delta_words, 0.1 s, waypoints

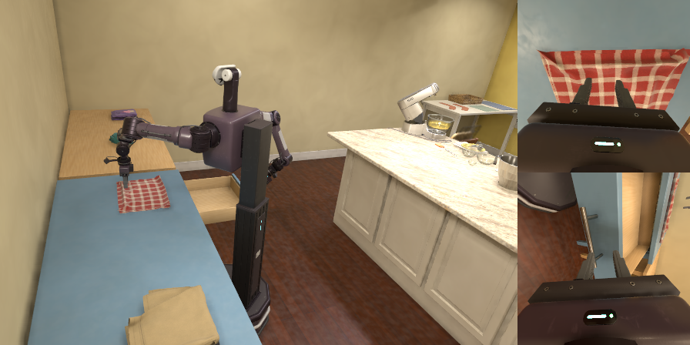R 50 1074 2111, -74 60 -30, -57 -80 -20, 34. L -657 953 1770, 0 100 0, -27 0 96, 44. Base. Camera 1846, 3 42 91, 100 -8 0

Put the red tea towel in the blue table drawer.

R left 8 up 39 away 6 tipaway 1 cw 1 tipright 6 L right 0 tipaway 0 B500500500
